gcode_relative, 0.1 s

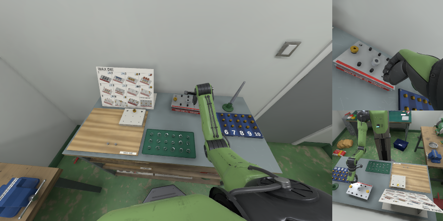R 628 -292 119, 0 0 -100, 91 -41 0, 4, tips 15 36 124, 23 54 125, 6 56 125, -10 43 55. Base. Camera 126 -12 675, 63 -10 -77, -15 -99 0

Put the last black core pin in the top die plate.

G91 G1 X2.5 Y-5.7 Z0.2 A0.1 B-0.8 C-1.0 S0.0
